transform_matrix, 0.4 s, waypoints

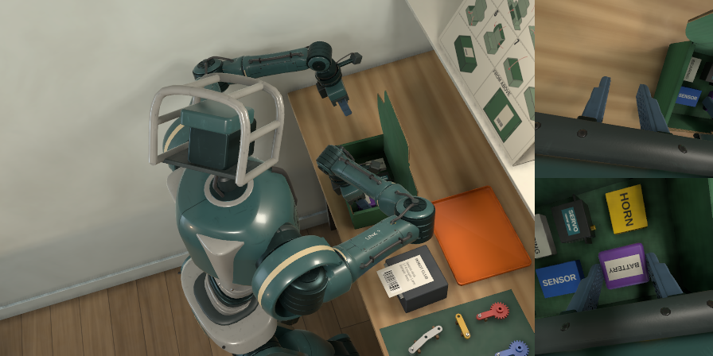R 386 69 22, 32 -13 -94, -36 -93 1, 55. L 488 294 122, 22 -13 -97, -34 -94 5, 35. Base. Camera -161 -821 1591, 19 57 -80, 85 -50 -16
right matrix: 0.877 -0.356 0.321 0.386 -0.332 -0.934 -0.129 0.069 0.346 0.006 -0.938 0.022; gripper: 0.055
left matrix: 0.915 -0.342 0.216 0.488 -0.320 -0.939 -0.129 0.294 0.246 0.049 -0.968 0.122; gripper: 0.035
base: 0.000 0.000 0.000

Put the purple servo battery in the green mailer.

right gripper: 0.065
left matrix: 0.915 -0.342 0.215 0.488 -0.320 -0.939 -0.129 0.293 0.246 0.049 -0.968 0.122
